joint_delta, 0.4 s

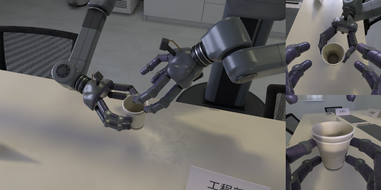R joints 46 71 -75 68 -8 74 152, 644 -360 110, 26 94 -21, 97 -26 0, 63, tips 22 -41 176, 22 41 176, -22 36 175, -22 -36 175. L joints 82 5 -80 62 -76 56 -127, 644 -317 230, 5 -70 -71, -100 -7 0, 97, tips 22 57 176, 22 -59 176, -22 -59 176, -22 59 176. Torso joints 553. Camera 1202 -185 773, -69 -18 -70, -25 97 0

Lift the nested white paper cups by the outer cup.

R500500500500500500500485t500504499i500494499m500499500r500501500 L474443487436492474477493t500499500i500504500m500504500r500496500
